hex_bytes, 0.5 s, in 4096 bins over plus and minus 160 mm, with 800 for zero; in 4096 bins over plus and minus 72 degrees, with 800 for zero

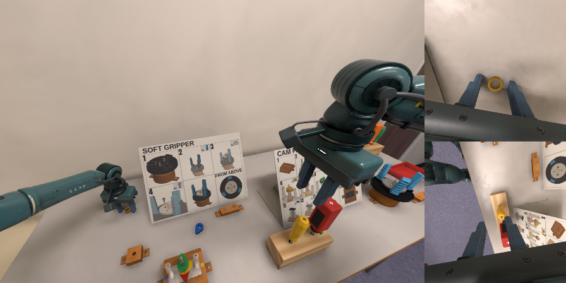R 204 254 214, 0 100 1, -30 -1 96, 34. L -356 580 393, 0 100 1, -100 0 -1, 45. Base. Head -8 32. Camera 592, 0 53 85, 100 0 0

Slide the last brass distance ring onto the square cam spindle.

800800800800800800B207FE7FC802800800800DB4800800800800800
